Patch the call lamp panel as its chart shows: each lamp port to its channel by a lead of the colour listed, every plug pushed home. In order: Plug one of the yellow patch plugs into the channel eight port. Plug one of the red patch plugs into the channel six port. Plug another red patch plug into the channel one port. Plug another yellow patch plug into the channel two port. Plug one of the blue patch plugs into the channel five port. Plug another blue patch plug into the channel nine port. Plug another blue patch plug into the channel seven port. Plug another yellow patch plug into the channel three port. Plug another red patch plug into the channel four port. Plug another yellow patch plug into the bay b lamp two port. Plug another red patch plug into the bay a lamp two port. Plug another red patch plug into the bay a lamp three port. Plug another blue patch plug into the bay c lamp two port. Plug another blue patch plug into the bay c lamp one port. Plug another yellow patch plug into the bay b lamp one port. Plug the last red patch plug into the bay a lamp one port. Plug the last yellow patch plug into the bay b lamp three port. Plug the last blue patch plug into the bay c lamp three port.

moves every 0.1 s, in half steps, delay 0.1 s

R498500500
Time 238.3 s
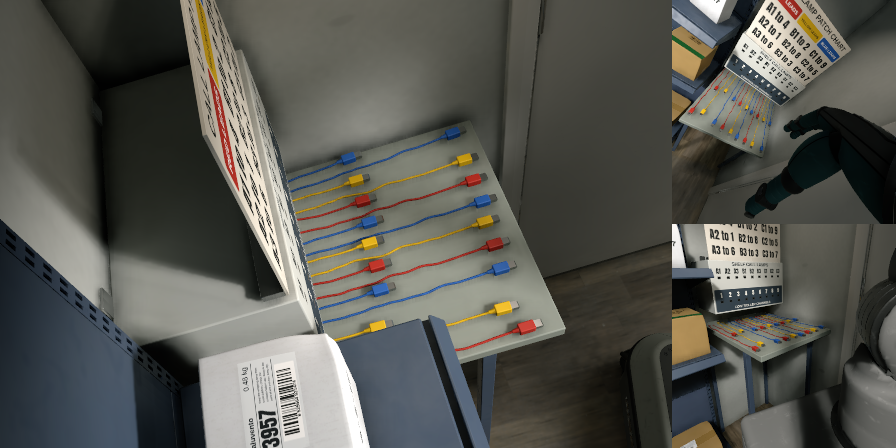C557 R601627413500600500400500509081t513490603i518589604m503590605e657643378

Rm500499500
Ri498500500m500484499
Ri496500500m500463488
Ri496500500m501453468
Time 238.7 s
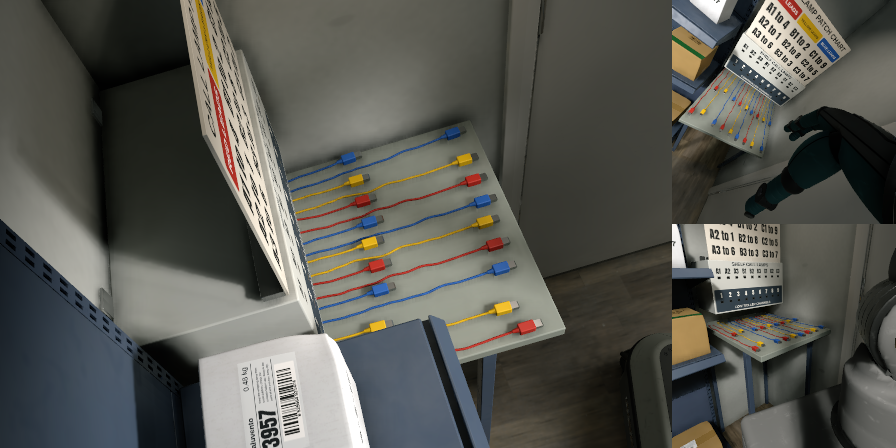C557 R601627413500600500400500509081t513490603i517589604m503580605e658643378

Ri497500500m502465463
hold
hold
Rm500498494
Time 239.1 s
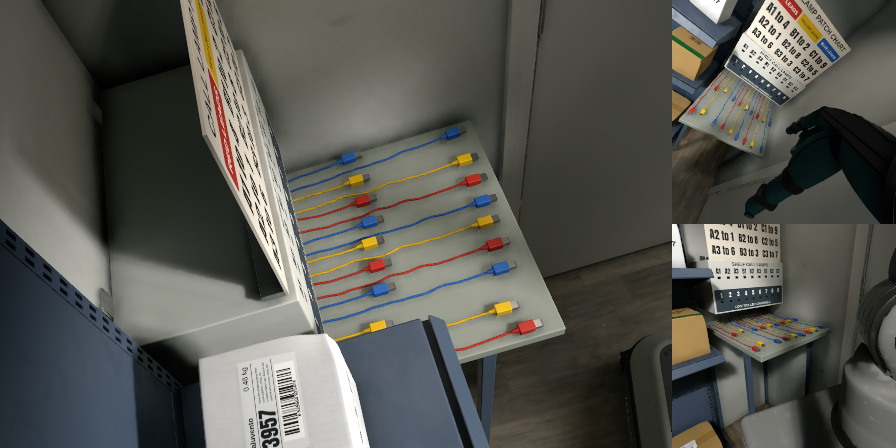C557 R601627413500600500400500510061t513490603i513589604m505537568e658643378

Rm500500495
R496506498500500498500m500500497
R496518496
R491542491498500494500
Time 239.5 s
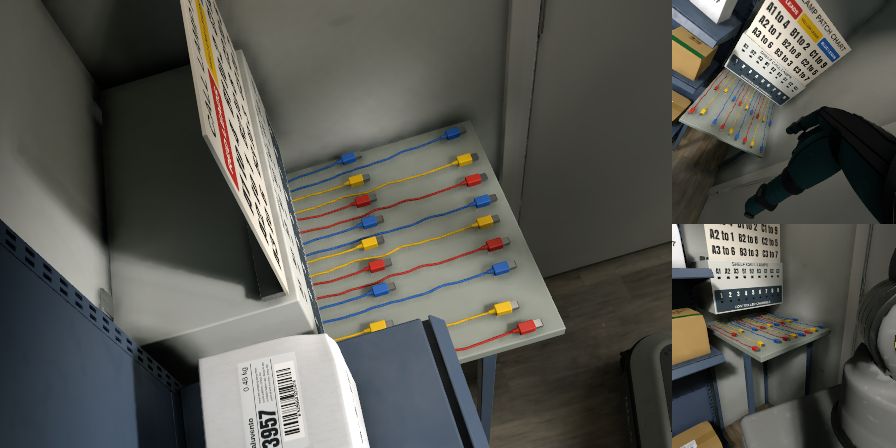C557 R601628413500600500400500510061t513489603i513589604m505536563e658643378

R487566481497500490500e562506494
R482592471499500484500e581516511
R479614461499500480500e588528530
R477632455501500480500e581534545
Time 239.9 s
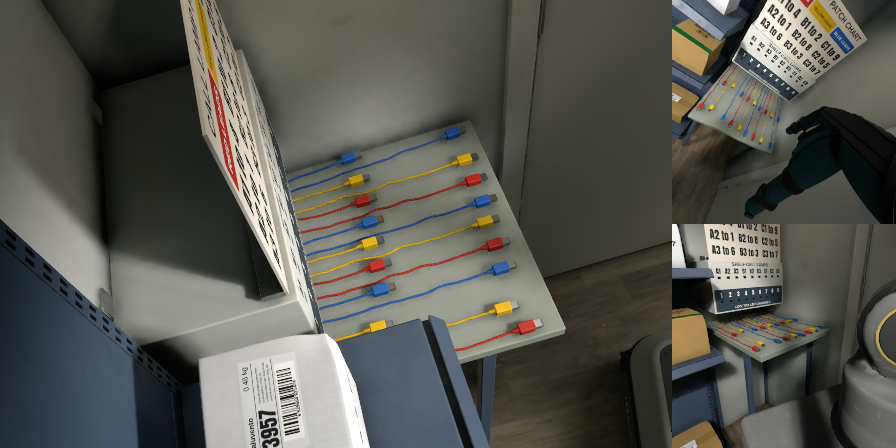C557 R599638410506600498401506510061t513489603i513589604m505536563e665644376

R477642453501500478500e566540556
R475646452499498478500e548540557
R473648452499498478500e531530544
R473648452499500478500e517524539
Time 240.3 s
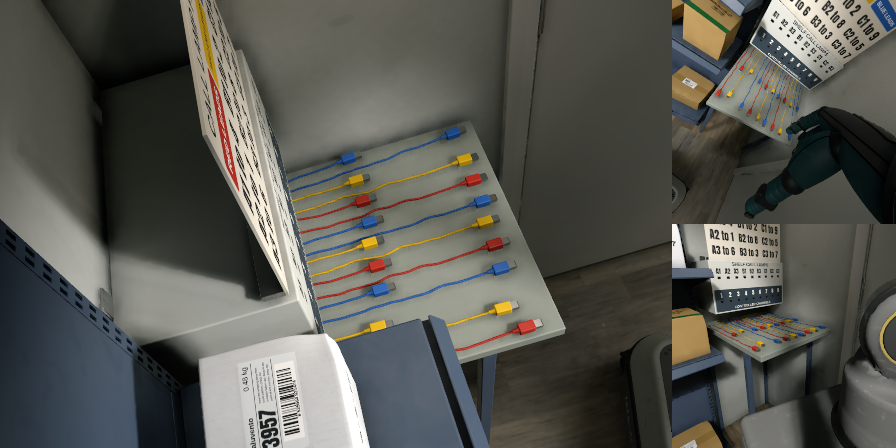C557 R596660403518598498402518510061t513489603i513589604m505536563e677649384

R473650454498500476500e504516532
R475650454498500476500e493508520
R475648456496500476500e483496509
R477638457497500478500e474488498
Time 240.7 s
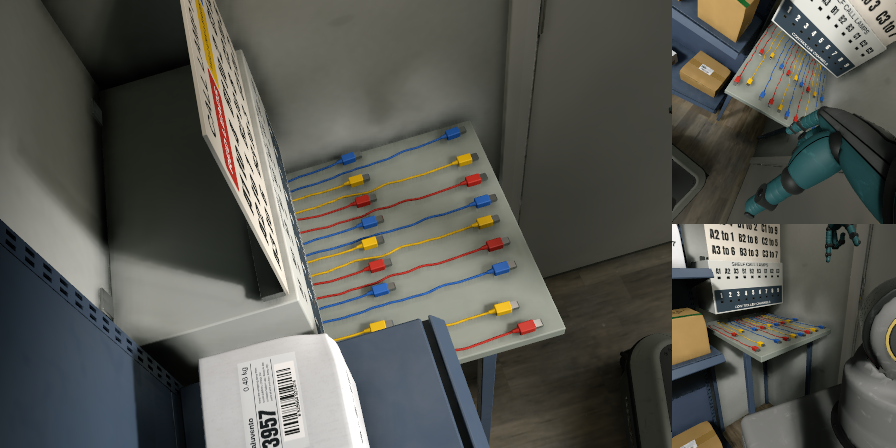C557 R593684395531595497405531509061t513489603i513589604m505536563e678652389

R479624461497500482500
R484600469499500486500
R488574477499500490500
R491546487500500494500
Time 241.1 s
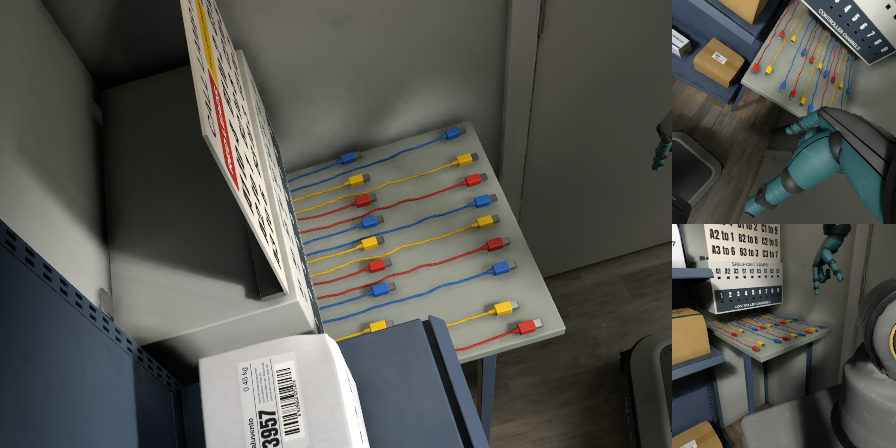C557 R590703389540591496409540509061t513489603i513589604m505536563e674650389

hold
hold
hold
hold
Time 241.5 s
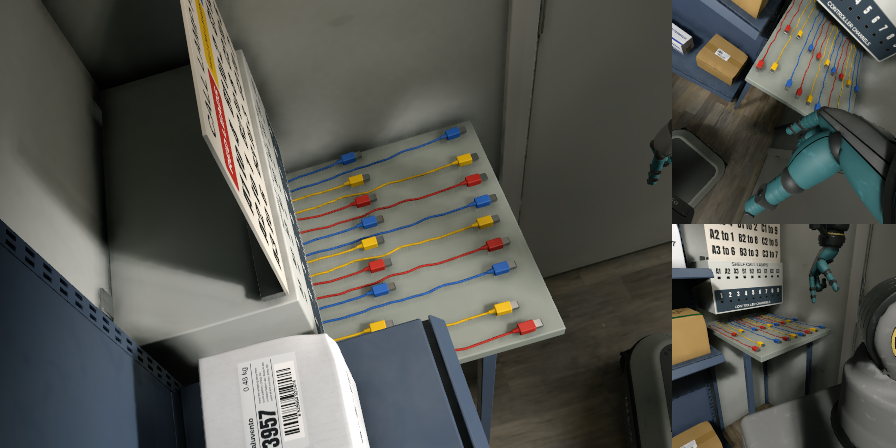C557 R589707388542591496410542509061t513489603i513589604m505536563e672649388

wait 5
R498498500
R498488500e498486496
R498472500e498468496
R498456502e498452496
R498448502e498446498
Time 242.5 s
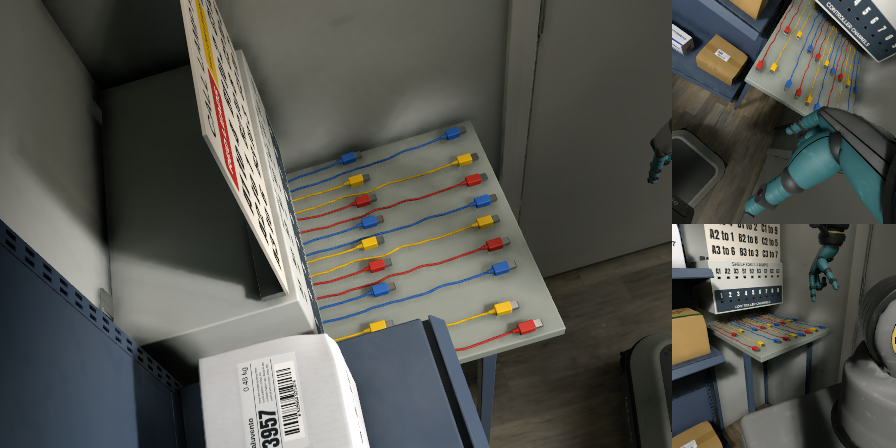C557 R589705388542591496410542509061t513489603i513589604m505536563e672648388

R498454502e498452500
R498470500
hold
hold
